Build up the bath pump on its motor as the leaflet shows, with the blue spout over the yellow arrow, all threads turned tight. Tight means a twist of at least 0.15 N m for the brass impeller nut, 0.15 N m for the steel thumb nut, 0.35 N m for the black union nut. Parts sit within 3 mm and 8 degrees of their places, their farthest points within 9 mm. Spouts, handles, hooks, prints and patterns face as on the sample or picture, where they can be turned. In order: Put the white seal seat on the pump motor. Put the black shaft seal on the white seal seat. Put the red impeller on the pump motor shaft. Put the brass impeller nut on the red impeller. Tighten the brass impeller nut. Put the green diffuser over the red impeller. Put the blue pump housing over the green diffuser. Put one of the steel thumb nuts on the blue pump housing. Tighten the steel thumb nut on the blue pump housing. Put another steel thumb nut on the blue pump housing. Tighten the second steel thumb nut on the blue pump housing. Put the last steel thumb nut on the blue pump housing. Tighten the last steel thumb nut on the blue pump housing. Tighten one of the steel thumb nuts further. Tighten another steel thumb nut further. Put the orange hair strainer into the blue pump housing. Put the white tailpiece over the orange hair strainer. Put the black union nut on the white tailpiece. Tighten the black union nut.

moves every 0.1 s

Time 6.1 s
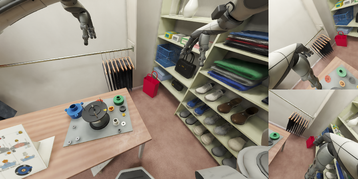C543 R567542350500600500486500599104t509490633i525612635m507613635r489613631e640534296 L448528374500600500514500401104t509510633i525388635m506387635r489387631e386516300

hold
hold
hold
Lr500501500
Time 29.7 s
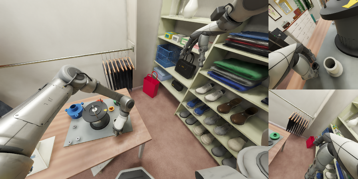C543 R567542350500600500486500599104t509490633i525612635m507613635r489613631e640534296 L475667321499600500546500589035t514475634i526424635m506423636r489456571e434556325

hold
hold
hold
Lt501497500i500502500m500502500
Lt501494500i500505500m500506500
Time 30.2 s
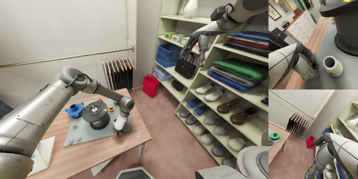C543 R567542350500600500486500599104t509490633i525612635m507613635r489613631e640534296 L475667321500600500546500589033t515474634i526425635m506424636r489456571e434558325

Lt501494500i500508500m500509500
Lt501495500i500505500m500506500
Lt501496500i500505500m500506500
Lt501496500i500504500
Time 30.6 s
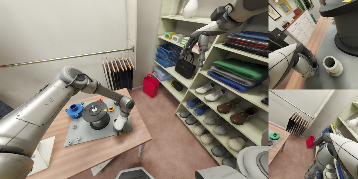C543 R567542350500600500486500599104t509490633i525612635m507613635r489613631e640534296 L475667321500600500546500589020t515468634i526431636m506432636r489456571e434557325

Lt500497499i500502499m500502499
Lt501489496i499505498m500505497r500500498
Lt502482494i499508497m500508496r500500497
Lt502481493i498509497m500509496r500500497
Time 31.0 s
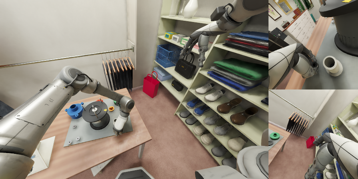C543 R567542350500600500486500599104t509490633i525612635m507613635r489613631e640534296 L475667321500600500546500589017t516466633i526432635m507434635r489456569e434557325

Lt501481494i498510497r500500497
Lt501481494m499509496r500500497
Lt501481494i499511497r500500497
Lt501481494r500500497
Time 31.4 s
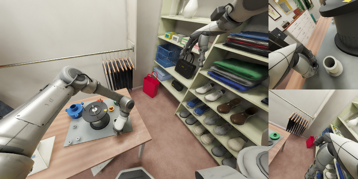C543 R567542350500600500486500599104t509490633i525612635m507613635r489613631e640534296 L475667321500600500546500589016t516465633i526432635m506434635r489456565e434557325

Lt501481493m500510496r500499497
L499497499t501480493r500499497
L499487499t501480493r500499497
L499475499t501480493
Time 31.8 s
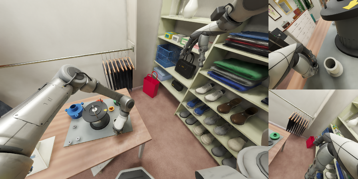C543 R567542350500600500486500599104t509490633i525612635m507613635r489613631e640534296 L475664321500600500546500589016t516465633i526432635m507434635r489455562e434556325

L499462499t501480493r500499498
L499452499t501480493
L497447500t501480493i498511496r500499499
L496446500499502500500t501480493e492461496
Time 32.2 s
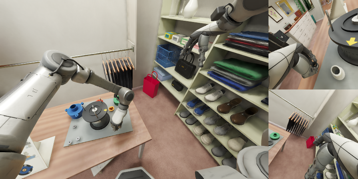C543 R567542350500600500486500599104t509490633i525612635m507613635r489613631e640534296 L474645322500600501546499589016t516465633i526432635m507434635r489454560e429542325

L495446501499503500500t501480493e493459494
L495445501499505500500t501480493m500509496
L493445502500506500500t501480493
L490448503500506500500t501480493
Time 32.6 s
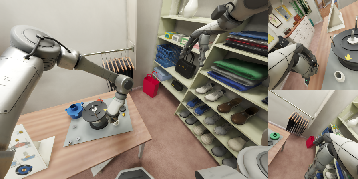C543 R567542350500600500486500599104t509490633i525612635m507613635r489613631e640534296 L472622323500600501552499585016t516466633i526433635m507434635r489454560e425524322

L479455509499506500500t501480493
L467465515499506500500t501480493
L458480520500505500500t501480493
L453491523500505501500t501480493e477494490
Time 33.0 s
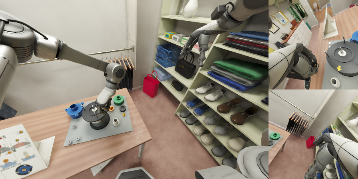C543 R567542350500600500486500599104t509490633i525612635m507613635r489613631e640534296 L461610328501600500558499581016t516466633i526433635m507434635r489454560e415514316

L451498523500506501500t501480493e479497491
L450500523500506501500t501480493
L452500523500506501500t501480493
L455502521500505501500t501480493
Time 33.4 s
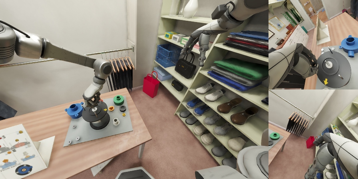C543 R567541350500600500486500599104t509490633i525612635m507613635r489613631e640534296 L441609338501600500565500576016t516466633i526433635m507434635r489454560e406513312

L467509515t501480493
L481515508501502501500t501480493
L492512503t501480493
L497505500t501480493
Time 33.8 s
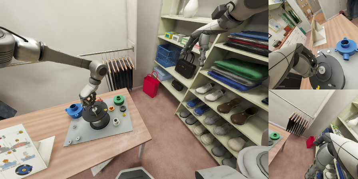C543 R567541350500600500486500599104t509490633i525612635m507613635r489613631e640534296 L432613343500600500567500574016t516466633i526433635m507434635r489454560e403516311

Lt501480493
Lt501480493
L499500499t501480493
L500506498t501480493i497511496
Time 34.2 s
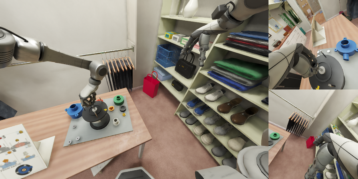C543 R567541350500600500486500599104t509490633i525612635m507613635r489613631e640534296 L432614343500600500567500574016t516466633i526433635m507434635r489454560e403516311

L500513498t501480493
L500516498t501480493
L499515498t501480493
L499509498t501480493
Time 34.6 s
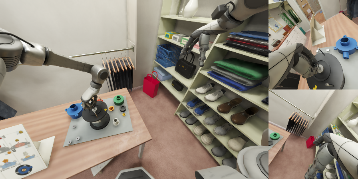C543 R567541350500600500486500599104t509490633i525612635m507613635r489613631e640534296 L432620342500600500567500574016t516466633i525432635m507434635r489454560e403520313

Lt501480493
Lt501480494m499509497
Lt501480494
L499502499t502475491i498514496m499511496
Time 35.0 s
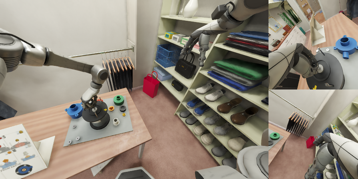C543 R567541350500600500486500599104t509490633i525612635m507613635r489613631e640534296 L432620343500600500567500574016t516466634i525432635m506434635r489454560e403520313

L499506499t504462482i497521492m499517492r500500501
L499510498t505459479i497522491m499519490
L499510498t505459479i497524490m500519490
Lt504459479r500500499
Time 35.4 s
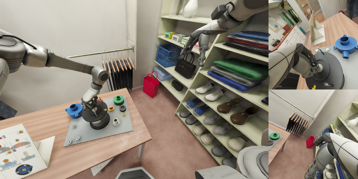C543 R567542351500600500486500599104t509490633i525612635m507613635r489613631e640534296 L432622343500600500567500574015t516464633i526433635m507435635r489454561e403521314

Lt504460480
Lt503462482i496522491m497519491
Lt502472489i496515495m497514494
Lt500490497i498505498m499505498
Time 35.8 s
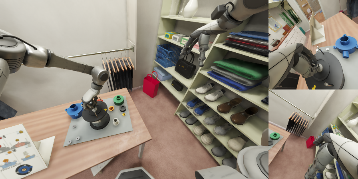C543 R567542351500600500486500599104t509490633i525612635m507613635r489613631e640534297 L432622343500600500567500574015t516465634i526433635m508434635r489454560e403522314

Lt500500499i500499500m501499500r500500501
L499503499t500501500m501499500
Li500499500m501499500
Li500499500m501499500
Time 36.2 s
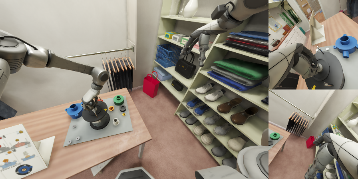C543 R567541351500600500486500599104t509490633i525612635m507613635r489613631e640534296 L432623343500600500567500574020t516468634i527431635m509432635r489454561e403522314

L499500499t500501500i500497500m501497500
L499494500499500501500m501497500
L499488500497500502500t500502499m501497500e509495503
L500486500497500503500i500501500m500499500
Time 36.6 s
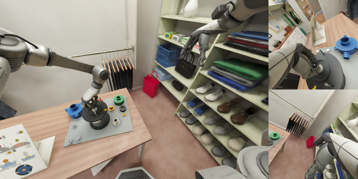C543 R567541350500600500486500599104t509490633i525612635m507613635r489613631e640534296 L432621343498600498567502574024t515469634i527428635m510429635r489454561e405521314

L500487499497500503500t500501500i500502500
L499492499m499500500r500502504
Lt500500501i499500500m498500500r500501506
Lr500501506
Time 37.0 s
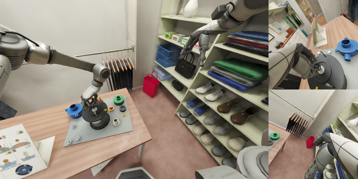C543 R567542350500600500486500599104t509490633i525612635m507613635r489613631e640534296 L432618343496600495567506574024t515470634i526430635m509429635r489455565e406519314

Lm498500500r500501506
Li500501500m499501500r500501505
Lt500497500i500504500m499504500r500501504
Lt501496500
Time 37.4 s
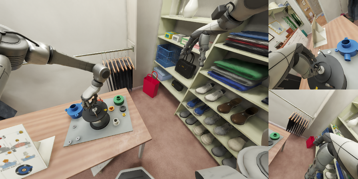C543 R567542350500600500486500599104t509490633i525612635m507613635r489613631e640534296 L432618343496600495567506574021t515468634i526432635m507431635r489456571e406519314

Li500504500m500504500
Lt500497500i500504500m500504500
Lt500497500i500504500m500504500
Li500504500m500504500
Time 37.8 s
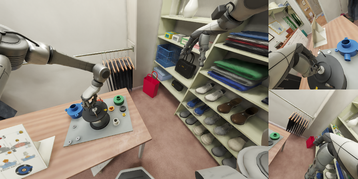C543 R567542350500600500486500599104t509490633i525612635m507613635r489613631e640534296 L432618343496600495567506574012t516464634i526437635m507436635r489456571e406519314

Lt500497500
Li499501500
Lt501484495i498508497m499507497r500500498
Lt500499500i499500500m500501500r500501500
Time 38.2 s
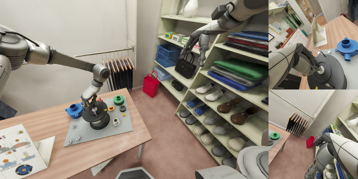C543 R567542350500600500486500599104t509490633i525612635m507613635r489613631e640534296 L432618343496600495567506574000t518456632i525442634m506441634r489456571e406519314

Lt500494498i500503499m500503499r500500499
Lt500491497i499504499m500504499r500499498
Lt499503501i501498501m500499501r500500501
L500500498t499506503m500496502
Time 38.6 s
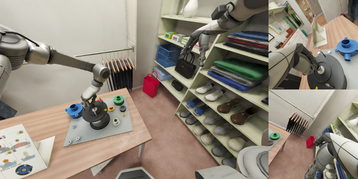C543 R567542350500600500486500599104t509490633i525612635m507613635r489613631e640534296 L432618343496600495567506574000t518455632i525441635m507442634r489457570e406519314

L499507498
L499514499t499504501
L499519499i500499500
L499523499
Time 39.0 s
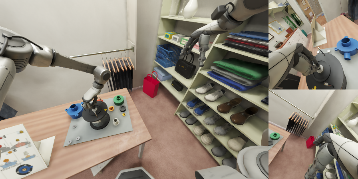C543 R567542351500600500486500599104t509490633i525612635m507613635r489613631e640534297 L432622343496600496567506574005t517460634i526439635m507439635r489457572e406522316

L498525499
L498524499
L498517499t500501501
Lt499500500m500498501
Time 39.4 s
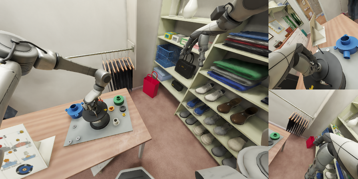C543 R567542351500600500486500599104t509490633i525612635m507613635r489613631e639534297 L432626344495600496567506574005t517460634i526438635m507439634r489457572e407526318

Lt500492498i499504499m500502500r500499498
Lt501484494i498508497m500506498r500500497
L498512498t502481493i498509497m500507497
L498502498t500489496i499504498m500500499
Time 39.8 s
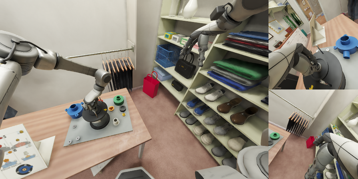C543 R567542351500600500486500599104t509490633i525612635m507613635r489613631e639534297 L432626344495600496567506574002t517458633i526438635m507442633r489457569e407526317

L498489498t499504500i500495500m500490502r500500501
L497470499t498514501i501488500m500483502r500500502
L496454502500502500500t497516501i500486501m500484502
L492461516500508500500m500491501e505478495
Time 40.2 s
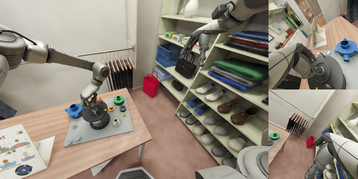C543 R567541350500600500486500599104t509490633i525612635m507613635r489613631e640534296 L432613344496600496569506572029t515471634i526426635m507426635r489457571e406519314

L487476534501513499500t499505500
L483491547501516499500
L481498551501517499500
L479502551501518499500
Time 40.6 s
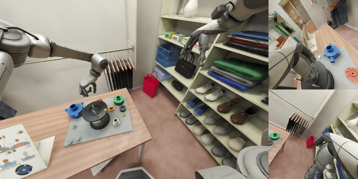C543 R567542351500600500486500599104t509490633i525612635m507613635r489613631e640534296 L425609363497600497583504555034t515474634i525425635m507425635r489457571e409517315

L480504548502518499500
L482513544502518499500
L484524540502518499500
L487538531502518499500
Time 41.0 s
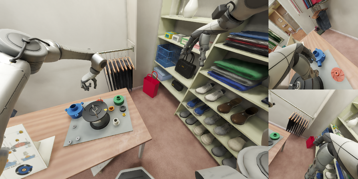C543 R567541350500600500486500599104t509490633i525612635m507613635r489613631e640534296 L418616382499600498594502533034t515474634i525425635m507425635r489457571e414526319

L491547521502518499500
L494553512502518499500
L496553506502517499500e505529505
L498553503502513499500e506534505
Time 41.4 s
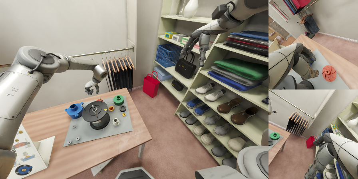C543 R567541350500600500486500599104t509490633i525612635m507613635r489613631e640534296 L416637387500600499600500509034t515474634i525425635m507425635r489457571e415538321

L499551502501508500500e509539505
L498542502e511538504
L498532501501501500500
L499517500
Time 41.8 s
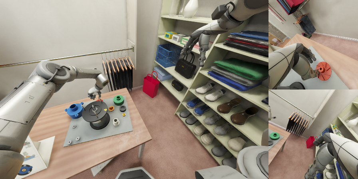C543 R567542350500600500486500599104t509490633i525612635m507613635r489613631e640534296 L415653388500600499600500505034t515474634i525425635m507425635r489457571e418550322

hold
hold
hold
L500510499
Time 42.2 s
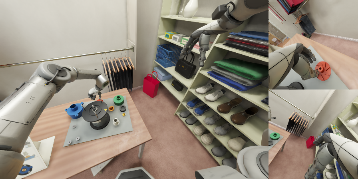C543 R567541350500600500486500599104t509490633i525612635m507613635r489613631e640534296 L415654388500600500600500505034t515474634i525425635m507425635r489457571e418552323

L501521500
L501527500
L500523500
L500514498
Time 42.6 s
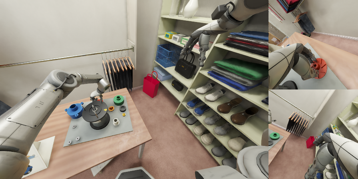C543 R567542350500600500486500599104t509490633i525612635m507613635r489613631e640534296 L416664388500600499600500505034t515474634i525425635m507425635r489457571e422561322

hold
L499499498
hold
Lt500499500i500501500m500502500
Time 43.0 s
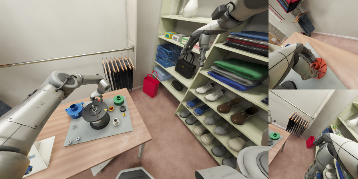C543 R567542350500600500486500599104t509490633i525612635m507613635r489613631e640534296 L416664388500600500600500505034t515474634i525425635m507425635r489457571e422562323

Lt501495500i500505500m500505500
L500499499t501492500i500508500m500509500
Lt502490500i500510500m500510500
Lt501495500i500505500m500505500
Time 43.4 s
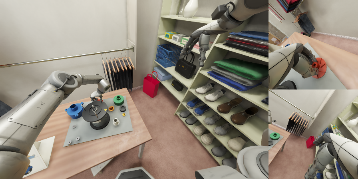C543 R567542350500600500486500599104t509490633i525612635m507613635r489613631e640534296 L416664389500600500600500505019t516468634i526432636m507433636r489457571e422562323

Lt500501500i500501500m500500499
Lt500494498i499503498m500503498r500499499
Lt501486496i499506498m500506497r500500497
Lt502482494i499508497m499508497
Lt501483495r500500497
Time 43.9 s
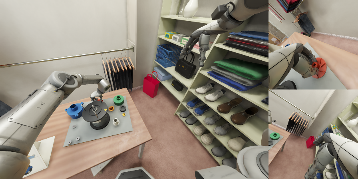C543 R567542350500600500486500599104t509490633i525612635m507613635r489613631e640534296 L416664389500600500600500505017t516466634i526432635m507434635r489457568e422562323

Lt501483495i499510497m499509497r500500497
Lt501484495r500500497
Lt501484495m500508497r500500497
L499497499t501484495r500499497
